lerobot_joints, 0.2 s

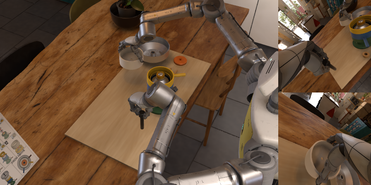R joints 100 72 -116 72 -92 43 -128, 741 -463 161, 0 0 -100, 90 -43 0, 104, tips 7 -23 127, 25 119 130, 7 121 130, -12 119 129. L joints 86 54 -59 131 72 -82 68, 549 32 304, 0 0 -100, -87 50 0, 20, tips 15 -30 134, 26 -67 136, 7 -66 135, -11 -47 60. Torso joints 643. Base. Camera 314 924 1396, 18 -67 -72, -97 -25 -1
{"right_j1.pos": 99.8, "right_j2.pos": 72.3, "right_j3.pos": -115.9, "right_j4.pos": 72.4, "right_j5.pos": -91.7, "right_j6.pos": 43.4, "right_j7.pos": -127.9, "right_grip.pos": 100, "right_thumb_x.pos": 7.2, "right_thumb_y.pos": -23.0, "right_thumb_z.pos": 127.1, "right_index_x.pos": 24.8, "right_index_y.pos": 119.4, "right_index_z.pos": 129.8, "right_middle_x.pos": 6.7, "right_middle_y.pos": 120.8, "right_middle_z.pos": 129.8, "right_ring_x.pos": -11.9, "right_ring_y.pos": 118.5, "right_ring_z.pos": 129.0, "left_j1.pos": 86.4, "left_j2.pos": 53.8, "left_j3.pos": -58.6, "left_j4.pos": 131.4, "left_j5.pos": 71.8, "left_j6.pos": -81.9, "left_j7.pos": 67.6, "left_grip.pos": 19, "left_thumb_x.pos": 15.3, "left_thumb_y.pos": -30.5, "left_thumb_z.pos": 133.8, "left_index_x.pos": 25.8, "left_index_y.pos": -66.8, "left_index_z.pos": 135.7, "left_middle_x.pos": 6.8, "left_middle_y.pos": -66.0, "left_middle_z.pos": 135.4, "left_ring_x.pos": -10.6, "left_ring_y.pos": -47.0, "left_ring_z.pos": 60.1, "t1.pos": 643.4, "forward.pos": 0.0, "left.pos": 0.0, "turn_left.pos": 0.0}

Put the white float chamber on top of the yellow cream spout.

{"right_j1.pos": 104.7, "right_j2.pos": 74.1, "right_j3.pos": -114.8, "right_j4.pos": 72.5, "right_j5.pos": -89.3, "right_j6.pos": 49.1, "right_j7.pos": -131.2, "right_grip.pos": 100, "right_thumb_x.pos": 3.3, "right_thumb_y.pos": -2.0, "right_thumb_z.pos": 133.6, "right_index_x.pos": 23.8, "right_index_y.pos": 110.4, "right_index_z.pos": 132.8, "right_middle_x.pos": 7.3, "right_middle_y.pos": 114.4, "right_middle_z.pos": 131.2, "right_ring_x.pos": -10.9, "right_ring_y.pos": 110.1, "right_ring_z.pos": 130.9, "left_j1.pos": 86.4, "left_j2.pos": 53.8, "left_j3.pos": -58.5, "left_j4.pos": 131.4, "left_j5.pos": 71.8, "left_j6.pos": -81.9, "left_j7.pos": 67.6, "left_grip.pos": 4, "left_thumb_x.pos": 9.3, "left_thumb_y.pos": -50.5, "left_thumb_z.pos": 127.3, "left_index_x.pos": 23.9, "left_index_y.pos": -56.4, "left_index_z.pos": 132.4, "left_middle_x.pos": 6.1, "left_middle_y.pos": -56.1, "left_middle_z.pos": 131.4, "left_ring_x.pos": -10.6, "left_ring_y.pos": -46.4, "left_ring_z.pos": 60.2, "t1.pos": 643.2, "forward.pos": 0.0, "left.pos": 0.0, "turn_left.pos": 0.0}
